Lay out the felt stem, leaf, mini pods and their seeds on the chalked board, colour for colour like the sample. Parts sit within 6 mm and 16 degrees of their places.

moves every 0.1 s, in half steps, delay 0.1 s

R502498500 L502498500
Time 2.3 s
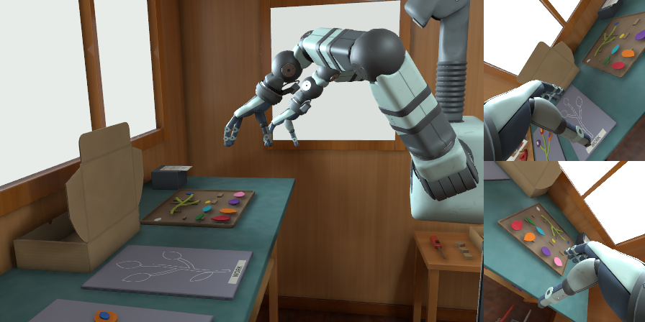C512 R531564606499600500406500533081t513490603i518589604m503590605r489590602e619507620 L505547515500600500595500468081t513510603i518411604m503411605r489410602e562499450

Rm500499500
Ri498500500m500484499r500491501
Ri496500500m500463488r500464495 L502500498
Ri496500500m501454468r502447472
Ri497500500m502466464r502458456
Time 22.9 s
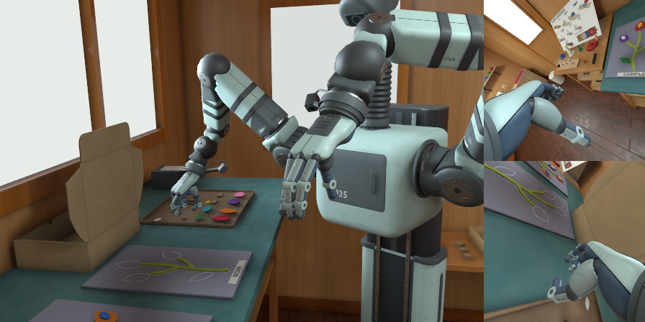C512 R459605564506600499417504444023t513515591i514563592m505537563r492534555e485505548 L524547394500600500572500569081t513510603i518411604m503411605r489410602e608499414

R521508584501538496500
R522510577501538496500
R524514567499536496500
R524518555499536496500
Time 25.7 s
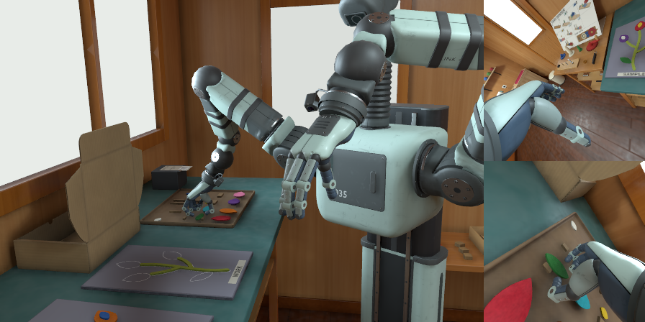C512 R464618587510599498402511514022t514516591i514563592m505537563r492534555e480513555 L523547394500600500572500569081t513510603i518411604m503411605r489410602e608499414

hold
hold
hold
Rt500503500i500496500
Rt500505500i500495500
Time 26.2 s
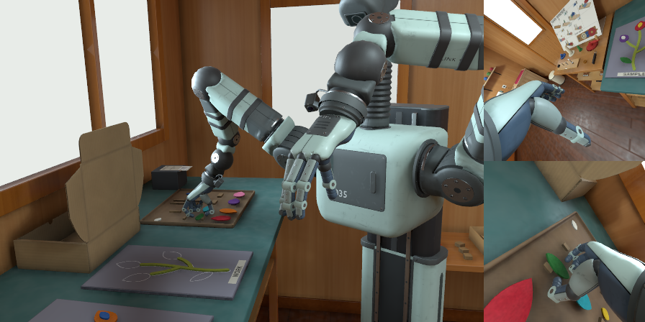C512 R464618587510599499402511514022t514516591i514563592m505537563r492534555e480513555 L523547394500600500572500569081t513510603i518411604m503411605r489410602e607499414

Ri500495500
Ri501495500
Rt501502500i501495500
Rt501502500i501495500
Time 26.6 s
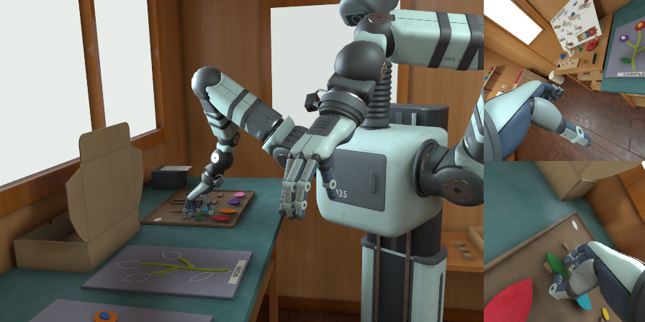C512 R464618587510599499402511514013t514521591i514557592m505537563r492534555e480513555 L523547394500600500572500569081t513510603i518411604m503411605r489410602e607499414

Rt500502500i500495500
Rt500500499i500499499
Rt500501499i500498499m500500498r500500498
Rm500500497
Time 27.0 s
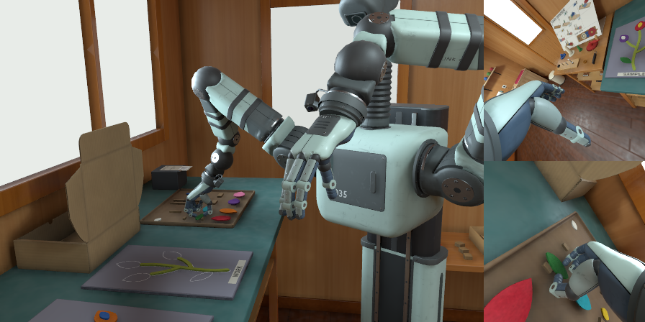C512 R464618587510599499402511514012t514521591i515554591m505537563r492534555e480513555 L523547394500600500572500569081t513510603i518411604m503411605r489410602e607499414

R504498499t500503499i500497499r500500497
Rm500500497
R502496500r500500498
R502494500i501496499m500500498r500501498
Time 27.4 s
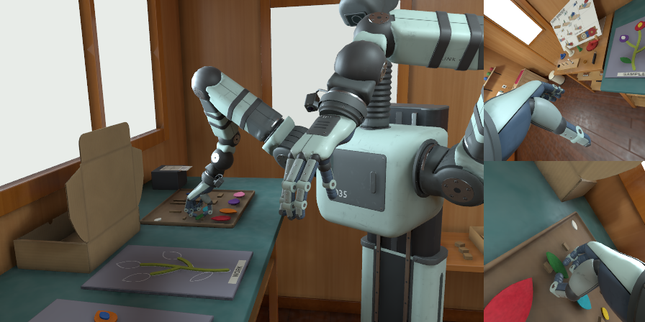C512 R464618587510599498402511514010t514523590i515554592m506537559r492534552e480512555 L523547394500600500572500569081t513510603i518411604m503411605r489410602e607499414

Rm500500498
hold
hold
R502488500
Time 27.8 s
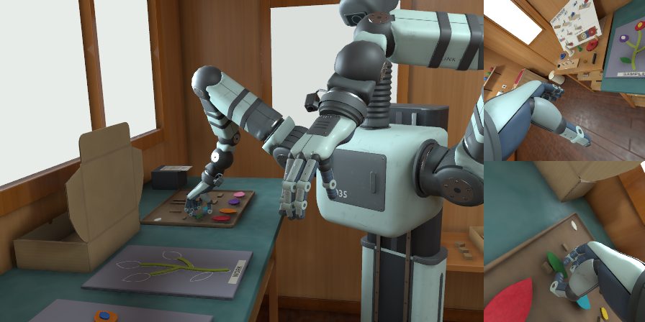C512 R464618587511599498402511514010t514523590i515554592m506537557r492535551e480512555 L523547394500600500572500569081t513510603i518411604m503411605r489410602e607499414

R501480496500498502500
R500472486500490502500
R499468474500482502500
R499468458500470502500
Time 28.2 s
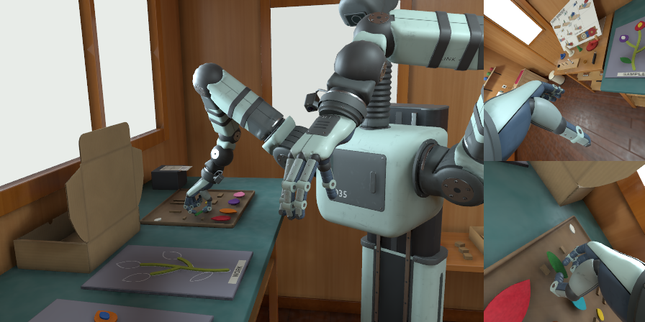C512 R464613585510600499401510509010t514523590i515554592m506537556r492535551e482508551 L523547394500600500572500569081t513510603i518411604m503411605r489410602e607499414

R496472442498460502500
R496476430498452502500
R496480419498446502500
R499484415498444502500
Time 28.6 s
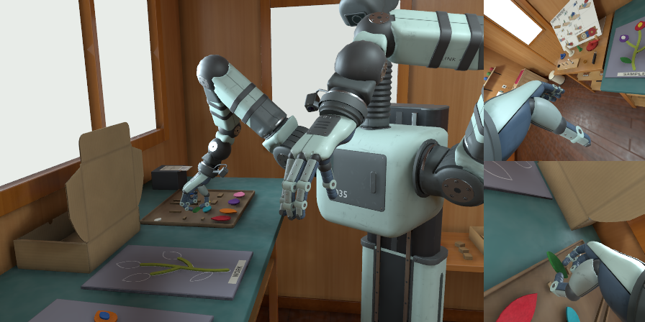C512 R463608572508600502403508477010t514523590i515554592m506537556r492535551e485504545 L524547394500600500572500569081t513510603i518411604m503411605r489410602e607499414

R501488413498444502500
R501490413498444502500
R503492414496444503500e503498461
R505494412496442503500
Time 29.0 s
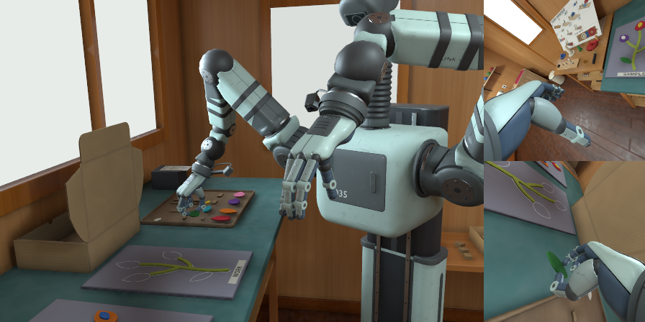C512 R462605555505600504418507443010t514523590i515554592m506537556r492535551e487502540 L524547394500600500572500569081t513510603i518411604m503411605r489410602e607499414

R507496411496444503500
R509496411496444503500
R509498411496444503500
R511498411496444501500
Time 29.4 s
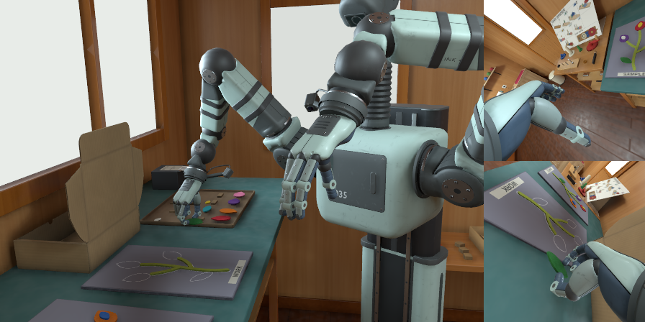C512 R463605535502600504450504413010t514523590i515554592m506537556r492535551e488502530 L524547394500600500572500569081t513510603i518411604m503411605r489410602e607499414

R511500411498444500500
R513502412498442500500
R515502412496444501500e501516447
R517502412496444501500e502518445
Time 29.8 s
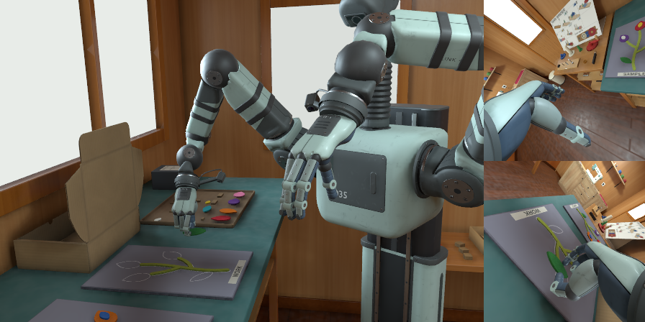C512 R465605515500600503492503400010t514523590i515554592m506537556r492535551e489503520 L524547394500600500572500569081t513510603i518411604m503411605r489410602e608499414

R517506414496444501500e504514463
R518510418496444499500e500512476
R518512420498444498500e496520468
R519518425498446498500
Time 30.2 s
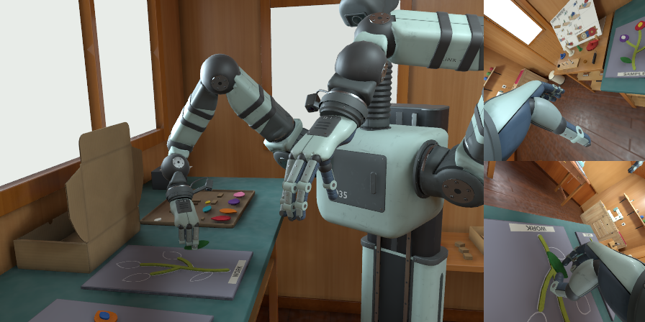C512 R469607493500600500540500408010t514523590i515554592m506537556r492535551e490507509 L524547394500600500572500569081t513510603i518411604m503411605r489410602e608499414

R519526438496448499500
R515530459496458501500
R509528480498472500500
R505516493500486500500
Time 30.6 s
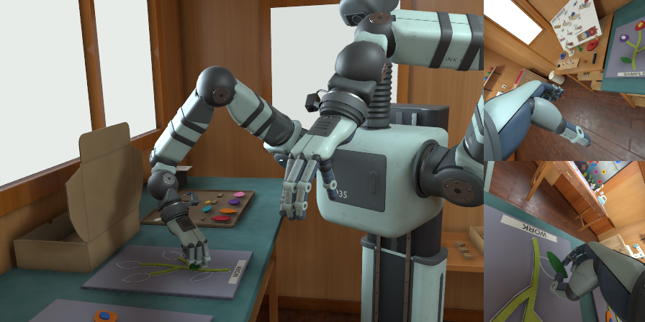C512 R473612481501600499567498426010t514523590i515554592m506537556r492535551e488513503 L524547394500600500572500569081t513510603i518411604m503411605r489410602e608499414

hold
hold
hold
hold
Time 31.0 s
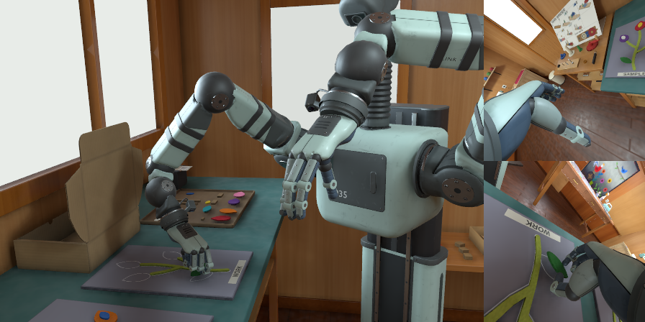C512 R473615480501600499572498430010t514523590i515554592m506537556r492535551e487516501 L524547394500600500572500569081t513510603i518411604m503411605r489410602e608499414

hold
R500500502
R501500504
hold
R500498502
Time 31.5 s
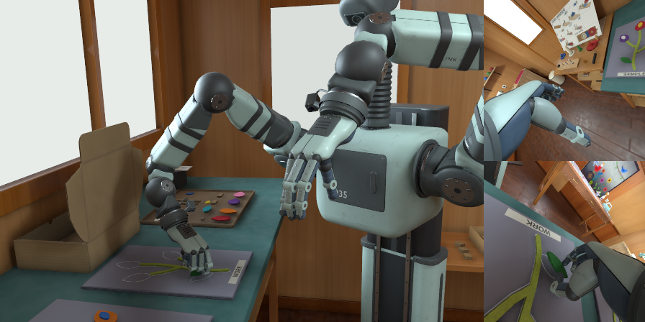C512 R473615481501600499572498430010t514523590i515554592m506537556r492535551e487516501 L524547394500600500572500569081t513510603i518411604m503411605r489410602e608499414

hold
hold
R502504500498494500500
R502510500498488500500
R502512502
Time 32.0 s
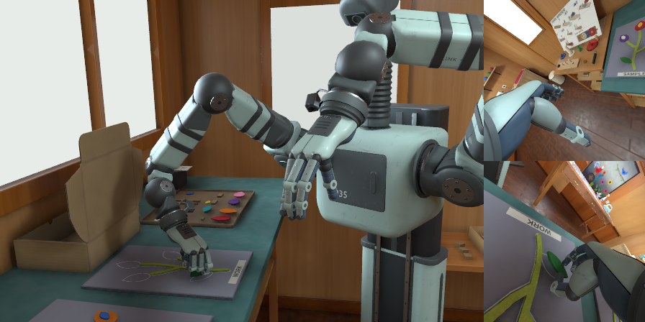C512 R473616480501600498575498433010t514523590i515554592m506537556r492535551e486517501 L524547394500600500572500569081t513510603i518411604m503411605r489410602e608499414

R502510502500496500500
R502508500
R502506502
hold
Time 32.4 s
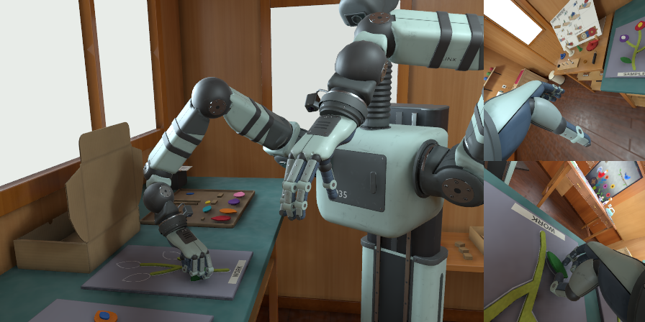C512 R473618480501600498576498435010t514523590i515554592m506537556r492535551e485519500 L524547394500600500572500569081t513510603i518411604m503411605r489410602e608499414

hold
R502498502t500501500i500498499
R502494502t501500500i500499500
Rt500499500i500501500
R502494502
